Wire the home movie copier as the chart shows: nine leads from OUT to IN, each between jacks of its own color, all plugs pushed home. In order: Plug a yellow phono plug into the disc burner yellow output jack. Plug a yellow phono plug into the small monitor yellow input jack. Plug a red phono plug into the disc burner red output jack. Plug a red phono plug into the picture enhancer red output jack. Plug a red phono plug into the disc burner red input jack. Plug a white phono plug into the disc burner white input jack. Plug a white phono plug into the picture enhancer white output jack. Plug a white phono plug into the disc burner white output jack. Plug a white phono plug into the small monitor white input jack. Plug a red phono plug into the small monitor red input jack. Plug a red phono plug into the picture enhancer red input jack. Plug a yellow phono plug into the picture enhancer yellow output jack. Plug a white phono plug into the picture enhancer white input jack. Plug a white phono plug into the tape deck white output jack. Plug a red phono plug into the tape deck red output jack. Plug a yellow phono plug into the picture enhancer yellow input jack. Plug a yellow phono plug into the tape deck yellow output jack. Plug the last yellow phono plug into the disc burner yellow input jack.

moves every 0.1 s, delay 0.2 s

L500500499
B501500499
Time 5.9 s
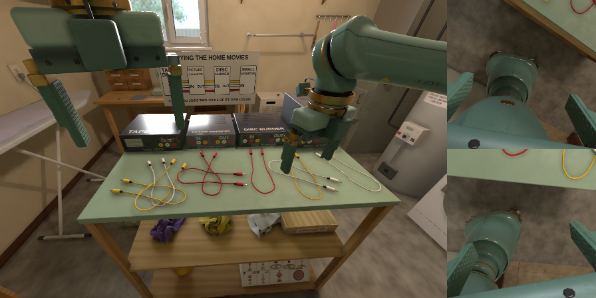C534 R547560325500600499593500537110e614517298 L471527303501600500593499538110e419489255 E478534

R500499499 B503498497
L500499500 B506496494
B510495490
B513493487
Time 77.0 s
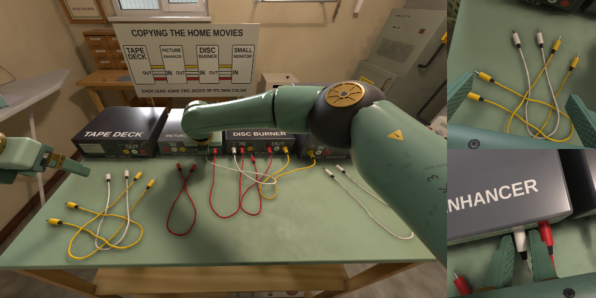C541 R486601365500589546600500501020e544528304 L409571316501590544600500499110e363536238 E500541

R538485492500497500500e540475500
R548492491499497500507
R554497490499496500500
R556499490499496500500
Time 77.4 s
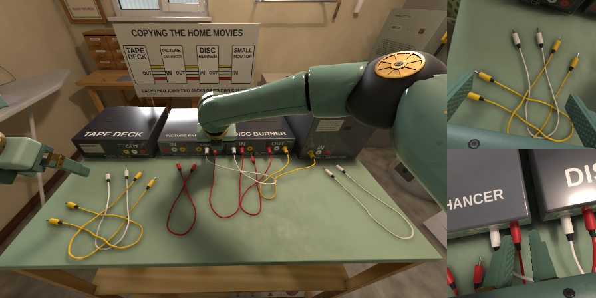C541 R503595362498589546600500505027e559519304 L409571316501590544600500499110e363536238 E500541

R556501489499496500500
R556501488499496500500e554493486
R556501488500496499500
R556500488500496499500e554505479
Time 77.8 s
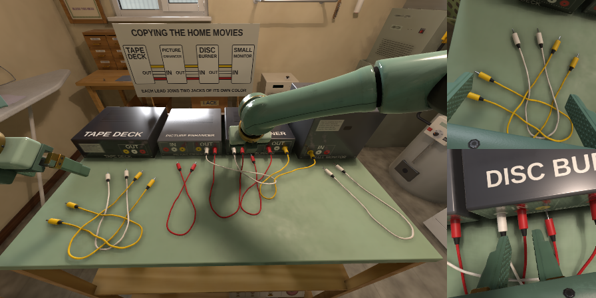C541 R523596358495589545599501511027e583516299 L409571316501590544600500499110e363536238 E500541

R557501488499496499500e558515476
R556501488499496500500e554514472
R556501488499496499500e546510470
R555500488499496499500
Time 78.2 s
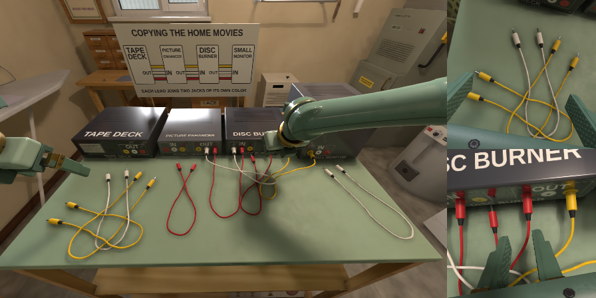C541 R546596353492589545599500517027e605519289 L409571316501590544600500499110e362536238 E500541

R555501488499496500500e542517463
R556501488499496500500e539520461
R556501487499496499500
R553501488500496499500
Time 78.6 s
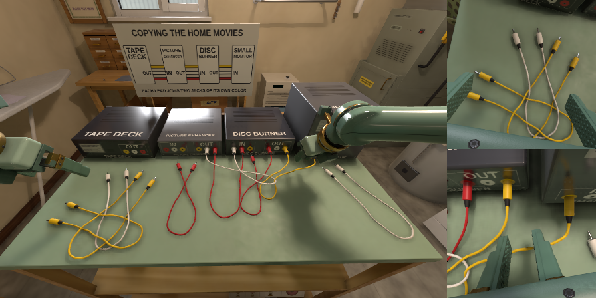C541 R572596348489589543597500524027e623526274 L409571316501590544600500499110e362536238 E500541

R546504489500497500500
R537507492499498500500
R526507495
R515506497
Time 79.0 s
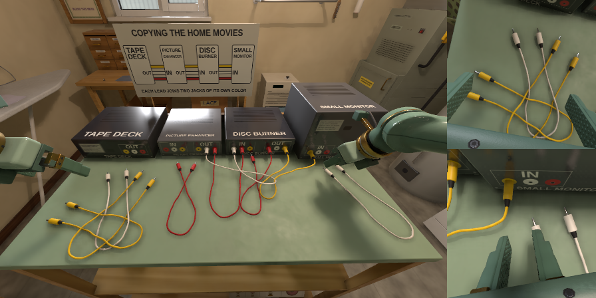C541 R588597344487589543596501528027e632531260 L409571316501590544600500499110e362536238 E500541

hold
R502501499
hold
hold
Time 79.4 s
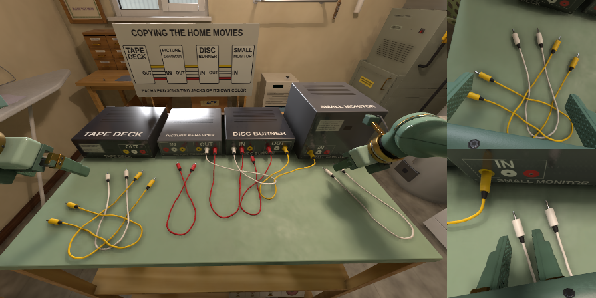C541 R592599343487590543596500528027e633533258 L409571316500590544600500499110e363536238 E500541

R497507503500497500496
R494515507500494500500
R493521509500493500500
R494523508500493500500
R496519504
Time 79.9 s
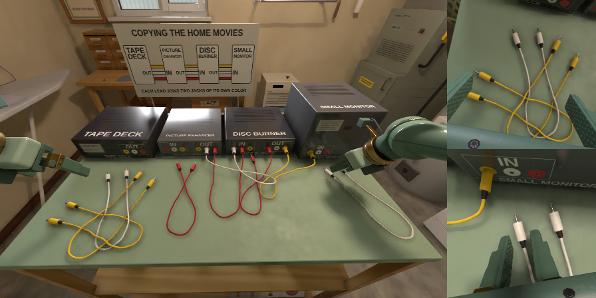C541 R590605346485590541594500534023e632534262 L409571316500590544600500499110e363536238 E500541

R498512501
R500505499501500500500
hold
hold
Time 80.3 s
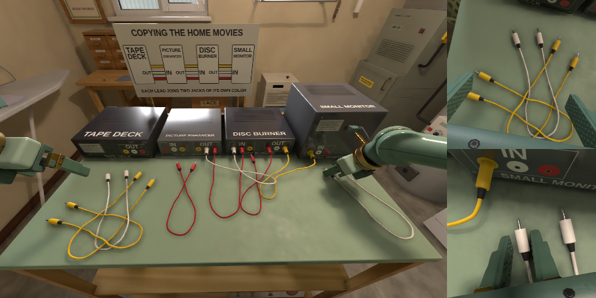C541 R589610347483590541593500538023e631536264 L409571316500590544600500499110e363536238 E500541

R500500500
R500500500500500500478
hold
hold
hold
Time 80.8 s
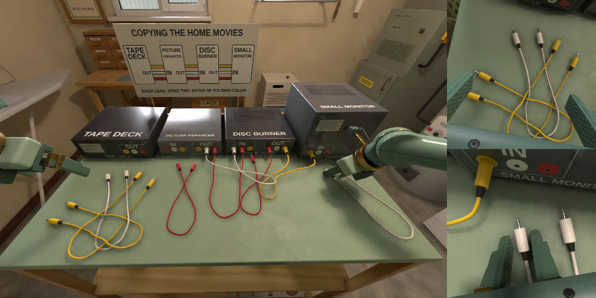C541 R589611347483589541593500538012e631536264 L409571316500590544600500499110e363536238 E500541

R500497500e499494501
R500492500e499494501
R499483500
R498475500
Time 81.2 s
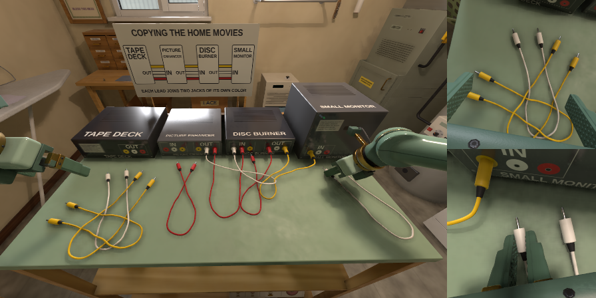C541 R589609347483589541593500538012e630534264 L409571316500590544600500499110e363536238 E500541

R492469502500502500500
R484468505500504500500
R473473509500507500500
R463483513500510500500
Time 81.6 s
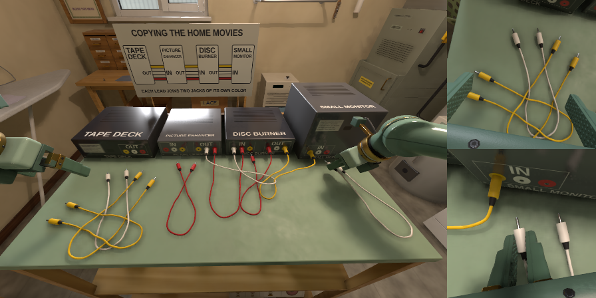C541 R586598348484589542594500535012e630531264 L409571316500590544600500499110e362536238 E500541

R456492515500513500500e473483536
R453497516500514500500e467482538
R454499515501514500500e463484537
R455501514501514501500
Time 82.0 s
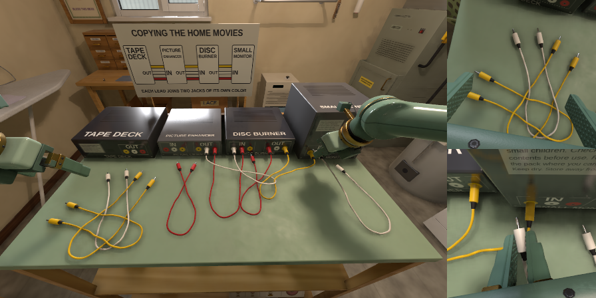C541 R569593354492590543598500519012e620523277 L409571316500590544600500499110e363536238 E500541

R462505511500512501500
R471510509500508500500
R481514506501504500500
R488518503
